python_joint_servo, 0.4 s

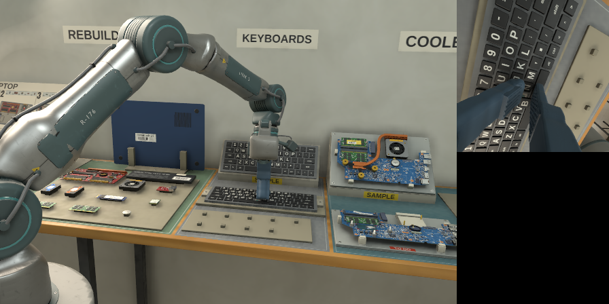R joints 8 45 72 -12 77 -124, 629 -137 32, -26 -16 -95, -83 -47 31, 14. Torso joints 27. Base. Camera -217 -658 427, 77 58 -27, 60 -80 2
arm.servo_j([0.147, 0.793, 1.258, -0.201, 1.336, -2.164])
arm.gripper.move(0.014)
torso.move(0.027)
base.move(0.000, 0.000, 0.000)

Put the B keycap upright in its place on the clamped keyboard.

arm.servo_j([0.147, 0.796, 1.264, -0.202, 1.327, -2.162])
arm.gripper.move(0.012)
